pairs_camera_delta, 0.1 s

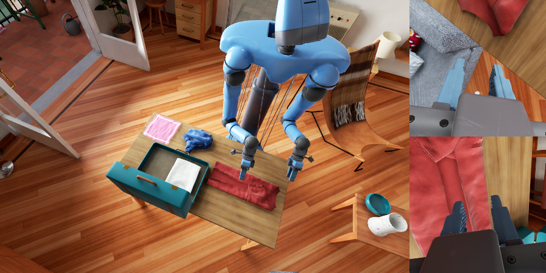R 224 236 1267, -16 90 39, -25 35 -90, 36. L 515 245 1273, -17 92 35, 7 -34 94, 36. Base. Camera 1310, 4 -53 -85

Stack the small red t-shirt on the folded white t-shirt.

R: position x=-1 y=+9 z=+15 | L: position x=-1 y=+9 z=+15 | base forward=+0 left=+0 turn_left=+0.0
